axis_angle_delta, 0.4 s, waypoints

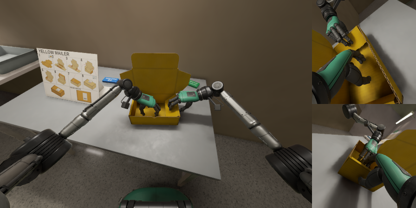R 523 -110 832, 2 42 -91, 2 91 42, 39, tips 15 25 123, 24 78 125, 6 79 125, -10 41 62, -21 40 57. L 518 38 797, 2 1 -100, 0 100 1, 54, tips 15 -14 124, 23 -85 125, 6 -82 125, -10 -41 64, -21 -40 58. Base. Head 0 38. Camera 148 -1 1271, 69 0 -73, 0 -100 0

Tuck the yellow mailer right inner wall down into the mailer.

right position: 0.1 0.1 -0.9; rotation: -1.00 0.06 0.03 14.1; gripper: 3.1; thumb: 0.0 0.3 0.0; index: 0.0 -0.6 0.0; middle: 0.0 -0.5 -0.1; ring: 0.0 -0.1 0.1; little: 0.0 0.0 0.0
left position: 0.0 0.3 -1.2; rotation: 0.65 0.76 -0.01 0.7; gripper: 5.8; thumb: 0.0 0.4 0.1; index: 0.0 0.1 0.0; middle: 0.0 -0.1 0.0; ring: 0.0 0.0 0.0; little: 0.0 0.0 0.0
base: 0.0 0.0 0.0
